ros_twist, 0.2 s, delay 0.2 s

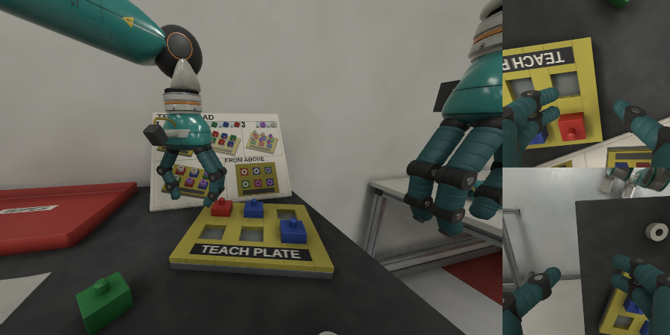R 382 -202 145, 0 2 -100, -32 95 2, 56, tips 0 -37 145, 12 36 147, -12 35 147. L 487 146 102, 0 -1 -100, 18 98 -1, 59, tips 0 39 145, 12 -37 146, -12 -37 146. Base. Head 5 15. Camera 201 8 235, 96 8 -26, 9 -100 0

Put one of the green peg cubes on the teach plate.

right_twist: {linear: {x: 0.000, y: 0.000, z: 0.000}, angular: {x: 0.00, y: 0.00, z: 0.00}}
right_gripper: {position: 0.056}
right_thumb: {thumb_x: 0.000, thumb_y: 0.000, thumb_z: 0.000}
right_index: {index_x: 0.000, index_y: 0.000, index_z: 0.000}
right_middle: {middle_x: 0.000, middle_y: 0.000, middle_z: 0.000}
left_twist: {linear: {x: -0.180, y: 0.086, z: 0.003}, angular: {x: -0.01, y: 0.02, z: -0.50}}
left_gripper: {position: 0.060}
left_thumb: {thumb_x: 0.000, thumb_y: 0.000, thumb_z: 0.000}
left_index: {index_x: 0.000, index_y: 0.000, index_z: 0.000}
left_middle: {middle_x: 0.000, middle_y: 0.000, middle_z: 0.000}
cmd_vel: {linear: {x: 0.000, y: 0.000}, angular: {z: 0.00}}
head: {pan: 0.00, tilt: 0.00}
